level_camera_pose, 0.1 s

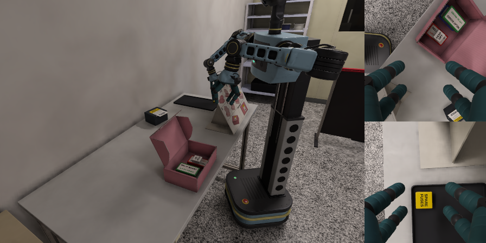R 257 564 1531, 33 92 -21, -53 0 -85, 52, tips 18 -34 131, 19 34 131, -19 34 131, -19 -34 131. L 162 355 836, -21 98 -2, -96 -21 -19, 52, tips 19 34 131, 19 -34 131, -19 -34 131, -19 34 131. Base. Camera 1501, -2 48 88, 100 5 0
R564641633533592479447500415052t500500500i500500500m500500500r500500500 L541589459479598498404479481052t500500500i500500500m500500500r500500500 B500500500

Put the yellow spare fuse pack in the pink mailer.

R565653633533592480448500415052 L540589459479598498404479481053r500501500
